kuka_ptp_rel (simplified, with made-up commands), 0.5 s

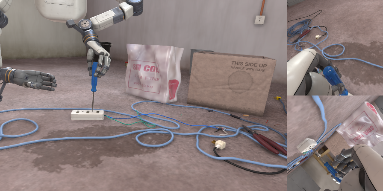R joints 26 20 -79 31 -4 66 -73, 391 -26 122, 74 67 3, -64 72 -28, 50, tips 15 14 124, 21 79 125, 4 79 125, -12 80 122, -27 82 109. L joints 55 42 -106 106 6 -80 146, 434 165 189, 29 -18 -94, -67 -74 -7, 11, tips 17 -34 123, 21 -59 126, 4 -61 124, -13 -52 122, -28 -55 109. Torso joints 15. Camera 1246 157 329, -93 25 -26, 24 97 7

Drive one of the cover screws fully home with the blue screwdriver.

R: PTP_REL {A1 -0.02, A2 0.34, A3 0.00, A4 0.69, A5 0.00, A6 -0.35, A7 0.07}
R: GRIP(49.9)
L: PTP_REL {A1 12.13, A2 11.90, A3 -11.67, A4 -10.53, A5 -15.25, A6 61.31, A7 -24.22}
L: GRIP(0.5)
